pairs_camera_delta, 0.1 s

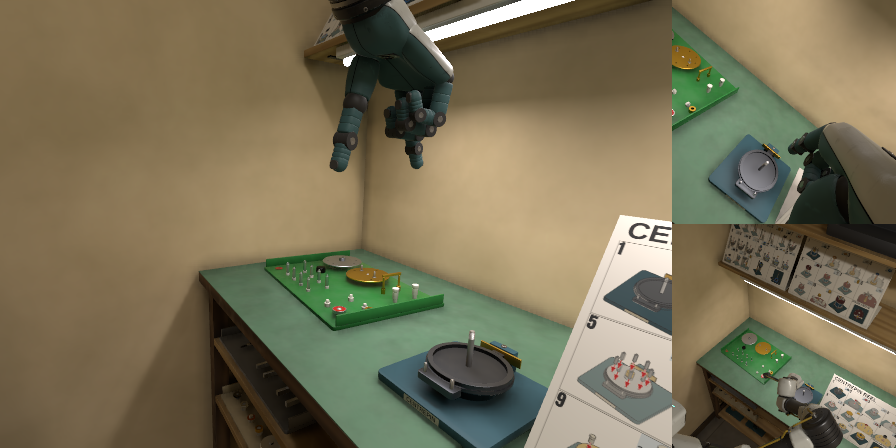R 48 -67 384, -7 96 26, 75 -12 65, 72, tips 15 -12 123, 15 106 124, 6 43 74, -10 40 67, -22 39 60. Base. Camera 323, 4 -98 -19

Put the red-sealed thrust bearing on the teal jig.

position x=+1 y=+1 z=+8 rotation rx=-0.6 ry=-0.1 rz=+0.0 grip=-1 thumb thumb_x=+0 thumb_y=+0 thumb_z=+0 index index_x=+0 index_y=+0 index_z=+0 middle middle_x=+0 middle_y=+0 middle_z=+0 ring ring_x=+0 ring_y=+0 ring_z=+0 little little_x=+0 little_y=+0 little_z=+0 | base forward=+29 left=+19 turn_left=+3.7
